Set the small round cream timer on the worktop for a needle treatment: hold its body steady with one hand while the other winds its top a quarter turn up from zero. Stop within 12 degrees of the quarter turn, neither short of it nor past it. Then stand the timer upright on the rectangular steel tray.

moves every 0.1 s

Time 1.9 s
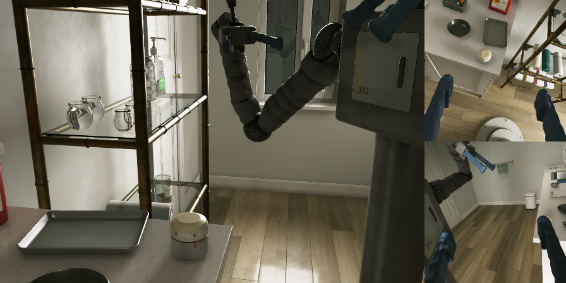C516 R524515512524515404403504477124e534584581 L551504403433573511506490599124e619512339

R500500500500500500464 L500500500500500500460
R498505494 L496504500500500500460
R493512485 L490510501500499499460
R488522473500501500500 L480520502500498499460
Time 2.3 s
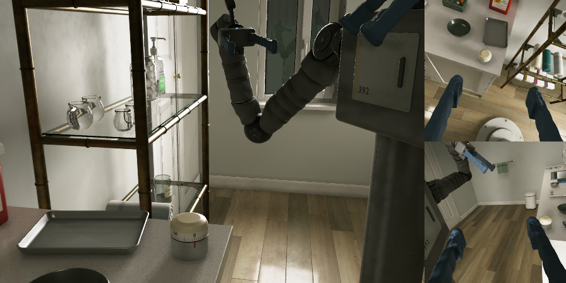C516 R523517509524515404403504476088e535584580 L549506403433574511505489599086e619513339

R482532462501502500500 L472527502499497498500
R479538454501503500500 L467533502499497498500
R477541450501503501500e514518481 L465535502499497498500
R477542449501503501500e513517478 L464536503499496498500
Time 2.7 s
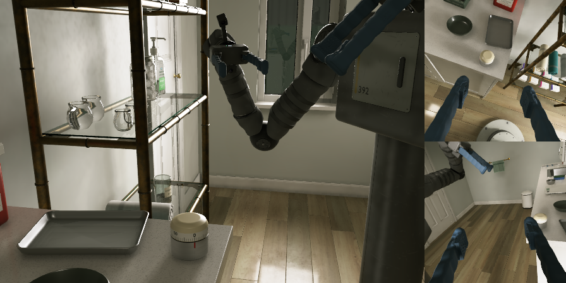C516 R516529494522516404402504479088e540590576 L538517404435576508501490600080e613517340

R478542449501503501500e511516477 L464536503499496498500
R478542449501503501500e510514478 L464536503499496498500
R477542448501504501500e509513477 L464536502499496498500
R477542448502504501500e507512475 L465537501499496497500
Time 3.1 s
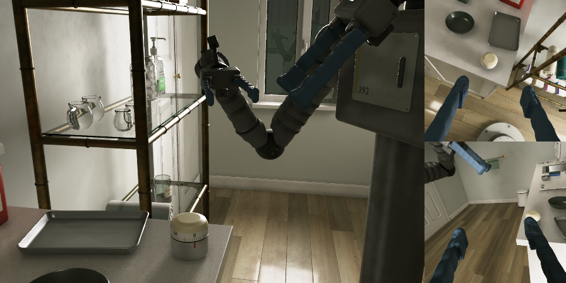C516 R509543476519517403402503481088e543595568 L526529405437578504496492600080e605522341

R478542448502504500500 L465537501499496497500
R478542448502504500500 L465537501499495497500
R478541447502505501500 L465536501499495498500
R478541447502505501500 L465537502499495497500
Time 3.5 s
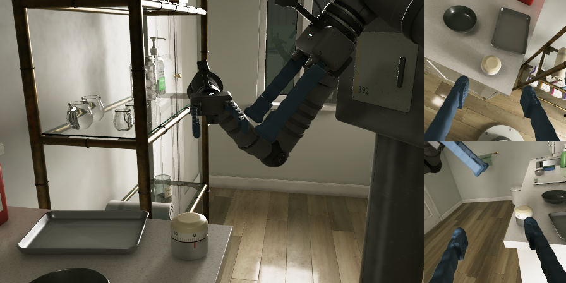C516 R502557459515519403401503485088e545598559 L514542405440580500491493599080e597527344

R479541447502506501500e506508466 L466537501498495497500e479510510
R480541446502506501500e507508464 L466538500498494497500e479506510
R481540445502506501500e508507462 L467538500498494497500e481500509
R482539444502507501500e507505461 L467539500499494496500e480496509
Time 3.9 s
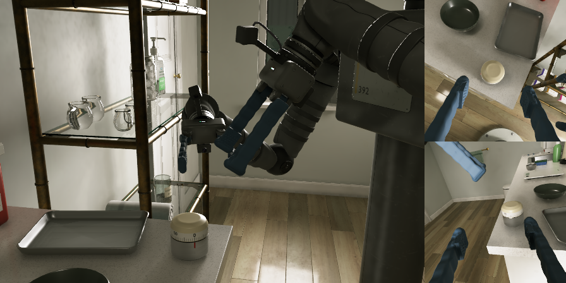C516 R495571441509521403400503491088e547600548 L503555405444583495484495599080e590530348

R483537443503508502500e508504460 L468539499499493496500e479491509
R485533445503509502500e509503460 L471537498498493496500e479490510
R488527449504509502500e510502462 L475533497498493496500e480490510
R491520457503509501500 L480527497498494496500e483492509
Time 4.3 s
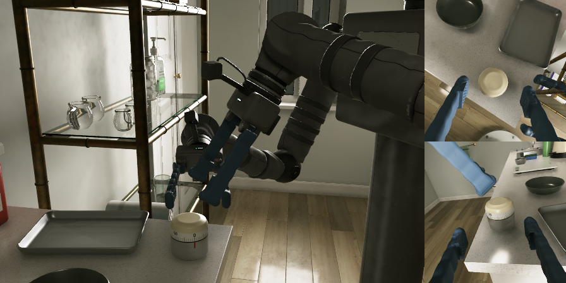C516 R491581422501524403400501500088e549601535 L493567404449585489476499597080e583527351

R494513466503508501500 L486522497499495497500e486493508
R496507478502506501500 L491514498499496498500
R498503488 L496508499
hold
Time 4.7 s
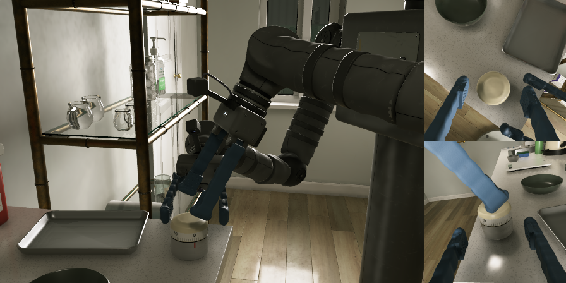C516 R490584415494526404400500506088e552601527 L490572404452587486472500596080e579525353

hold
hold
R500501499
R499504491
R498509480
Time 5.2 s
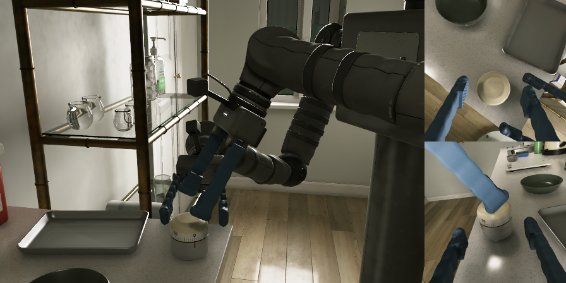C516 R490584414494526404400500506088e552601527 L490572404452586486472500596080e579525353

R497511470
R496512465
R497510468
R497508474
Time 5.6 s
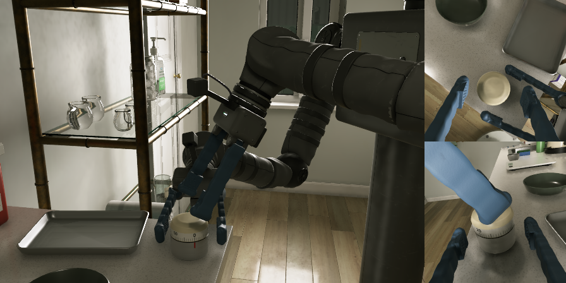C516 R489588404495526404400500506088e551599519 L490572404452586486472500596080e579525353

R498504484
hold
hold
hold
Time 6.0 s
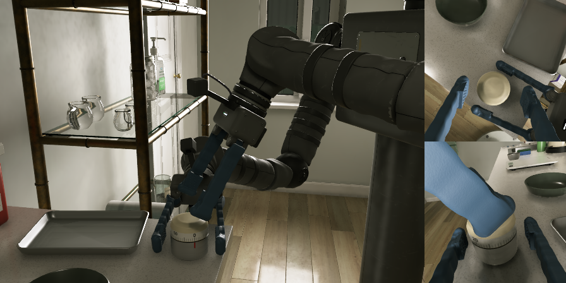C516 R488589400494526404400500506088e550598517 L490572404452586486472500596080e579525353

hold
R501500500500500500460 L496507499
R501500500500500500460 L493515498
R500500500500500500460 L492520497
L493521498
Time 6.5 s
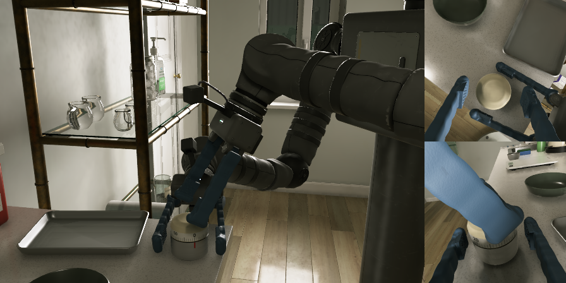C516 R489589400494526404400500506081e551598517 L489575403452587486472500596080e579527354

R500500500500500500460 L494517499
R500500500500500500460 L496514499
R500500500500500500490
R500500500500500500490 L499504499
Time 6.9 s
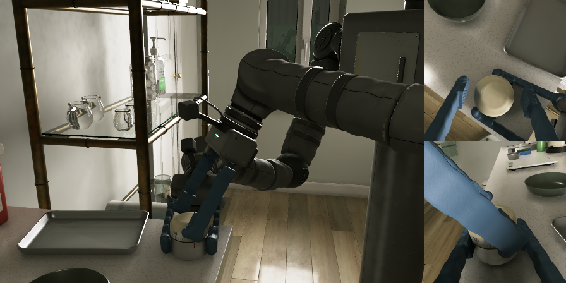C516 R489589400494526404400500506058e551598517 L487581403452587486472500596080e578530354

R500500500500500500490
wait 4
L500500500500500500460
L500500500500500500460
L500500500500500500460
hold
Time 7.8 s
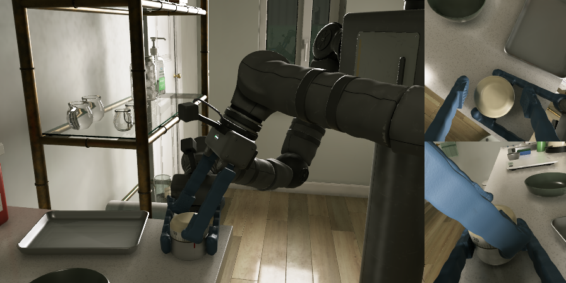C516 R489589400494526404400500506058e551598517 L487581402452586486472500596078e578531354

hold
L500500500500500500460
L500500500500500500490
L500500500500500500490
L500500501500503500490
L500500501500508500500
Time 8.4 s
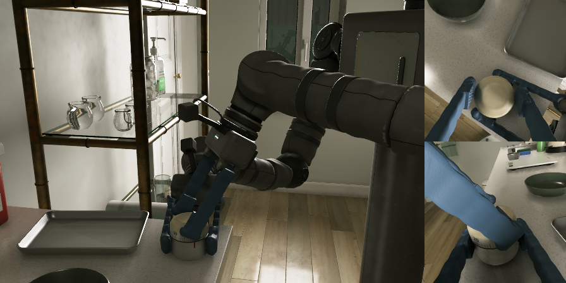C516 R489589400494526404400500506058e551598517 L487581402452586486472500596060e578531354

L500500501500515500500
L500500502500520500500
L500500502500523500500
L500500502500524500500
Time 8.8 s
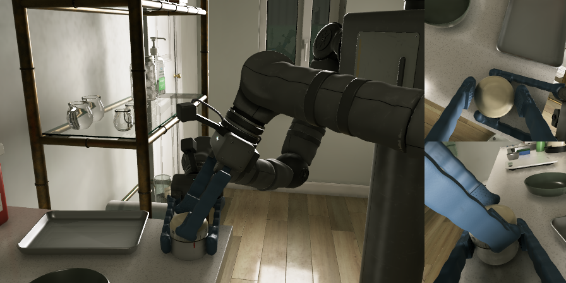C516 R489589400494526404400500506058e551598517 L487581403450587495491500600060e583531352

L500500502500524500500
L500500502500524500500
L500500502500524500500
L500500502500524500500
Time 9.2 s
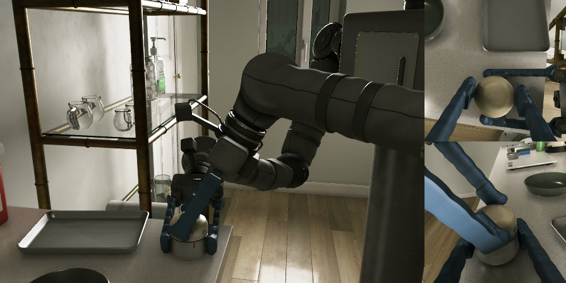C516 R488589400494526404400500507058e551598517 L487581404451587509519500598060e587532350

L501500502500524500500
L501500502500524500500
L501500502500524500500
L501500502500524500500
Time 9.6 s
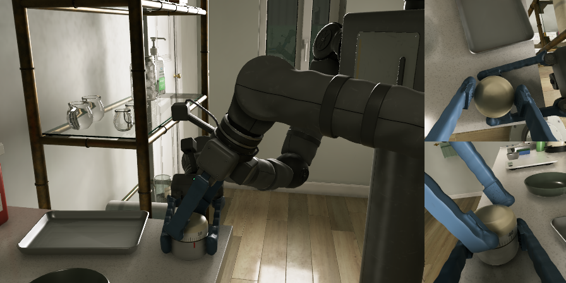C516 R489589400494526404400500506058e551598517 L487581404455587523545500589060e589532349

L501500502500524500500
L501500501500524500500
L501500501500524500500
L501500501500524500500
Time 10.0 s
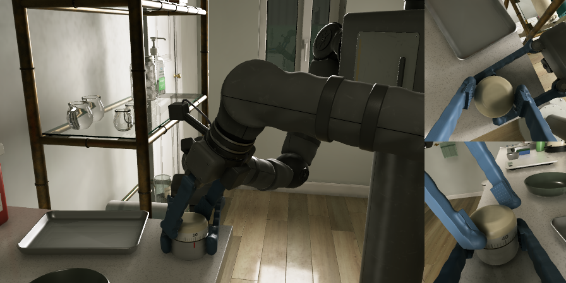C516 R489589400494526404400500507058e551598517 L487581404463587534568500574060e588531349

L501500501500524500500
L501500501500524500500
L501500501500524500500
L501500501499524500500
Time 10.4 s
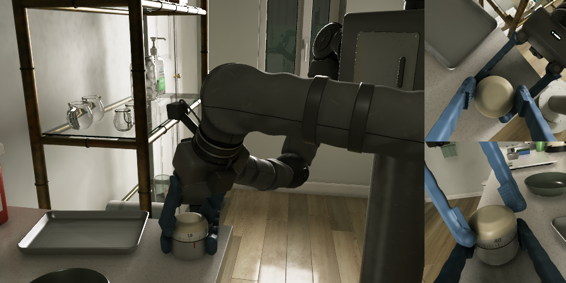C516 R489589400494526404400500507058e551598516 L488581405474586543585500552060e584530351

L501500501499523500500
L501500501499521500500
L501500501500516500500
hold
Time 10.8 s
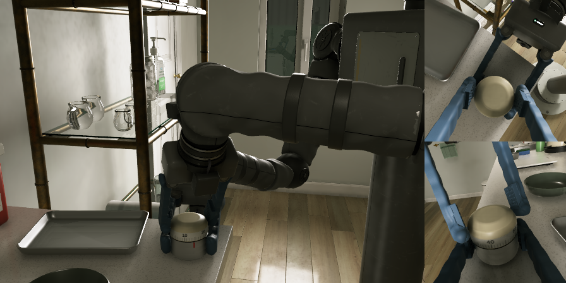C516 R489589400494526404400500507058e551598516 L488581405485587548595500530060e579528353

hold
hold
L500500500500501500500
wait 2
R500500500500500500530
hold
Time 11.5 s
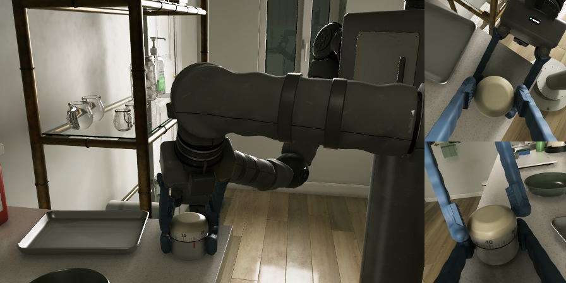C516 R489589400494526404400500507058e551598517 L488581405486587548596500527060e578527354

hold
hold
hold
hold
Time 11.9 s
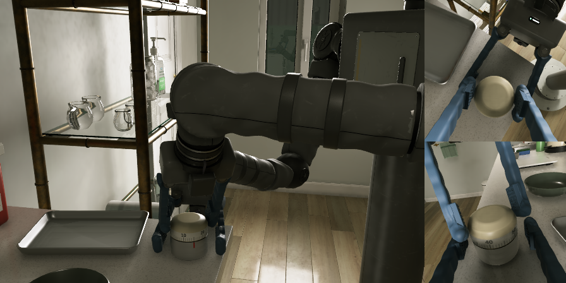C516 R489589400494526404400500507088e551598517 L488581405487587548596500527060e578527354

R500500502
R501499511e503503506
R502498522e505506515 L500498500
R503495537e506509526 L497489501
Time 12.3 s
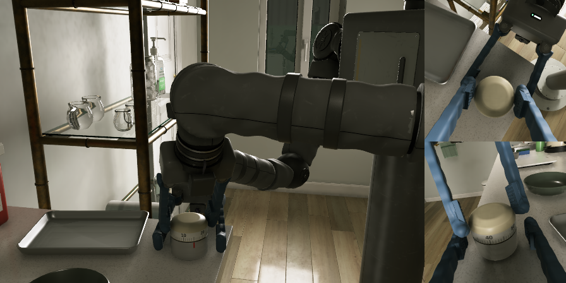C516 R489589403494526404400500507088e552599518 L488581405487587548596500527060e578527354

R503492547e504510534 L491477503500499500500
R503487548e502508535 L479468506500495500500
R503484543e500505531 L468466509500490500500
R503483532 L457471512500484500500
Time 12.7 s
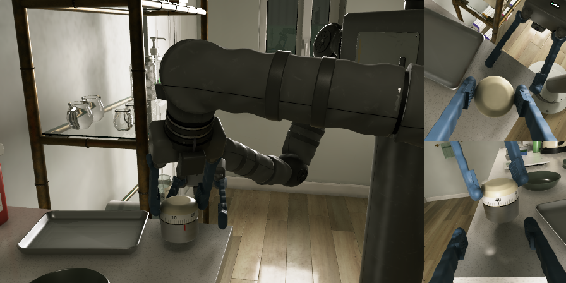C516 R490585418493526404400500507088e553602529 L483572407485586548595500531060e574523357

R502485522 L450477513499480500500
R501489512 L446485514499477501500
L444490515500476501500
L445497515500476501500
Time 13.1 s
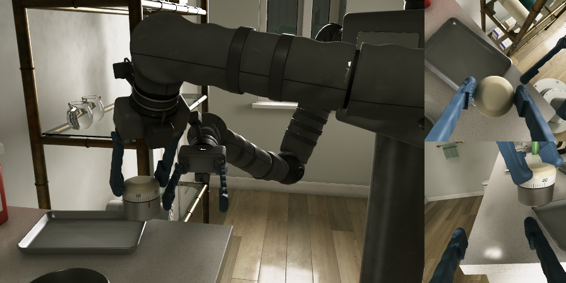C516 R490581424493526404400500507088e552602534 L465566411474587542585500553060e563520365

L446501515500476501500
L450507513500476501500
L456510511499476501500
L467514507500478501500
